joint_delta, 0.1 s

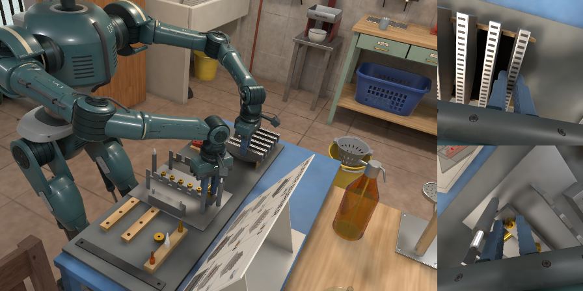R joints 85 9 -101 62 -89 77 -96, 549 -32 57, 0 0 -100, -50 -87 0, 20. L joints 81 37 -94 77 -95 80 -139, 544 221 59, 0 0 -100, 1 -100 0, 11. Torso joints 388. Base. Camera 901 -760 759, -35 75 -56, 87 48 10

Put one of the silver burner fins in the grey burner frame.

R526515511525512523506500 L522504509513511526526489 B500500500
